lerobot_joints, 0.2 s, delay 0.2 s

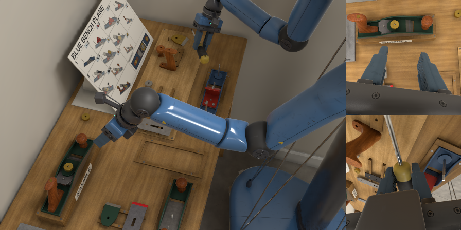R joints 39 2 100 27 -103 40, 422 -365 116, 25 37 -90, -91 -22 -34, 28. L joints -5 24 91 1 -81 159, 691 156 253, 57 -8 -82, -39 -90 -19, 50. Torso joints 845. Base. Camera 456 839 1269, 4 -60 -80, -100 -6 0
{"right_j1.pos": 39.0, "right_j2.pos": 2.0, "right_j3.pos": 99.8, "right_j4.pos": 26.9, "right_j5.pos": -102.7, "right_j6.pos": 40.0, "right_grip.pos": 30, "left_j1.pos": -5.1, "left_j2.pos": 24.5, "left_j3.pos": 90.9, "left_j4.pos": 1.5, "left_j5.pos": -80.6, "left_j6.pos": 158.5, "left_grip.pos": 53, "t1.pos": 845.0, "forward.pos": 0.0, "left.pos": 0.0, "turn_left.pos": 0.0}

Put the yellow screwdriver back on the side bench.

{"right_j1.pos": 46.4, "right_j2.pos": 2.9, "right_j3.pos": 93.2, "right_j4.pos": 11.3, "right_j5.pos": -107.2, "right_j6.pos": 30.7, "right_grip.pos": 24, "left_j1.pos": -5.0, "left_j2.pos": 24.9, "left_j3.pos": 90.2, "left_j4.pos": 0.1, "left_j5.pos": -80.2, "left_j6.pos": 158.6, "left_grip.pos": 53, "t1.pos": 845.0, "forward.pos": 0.0, "left.pos": 0.0, "turn_left.pos": 0.0}
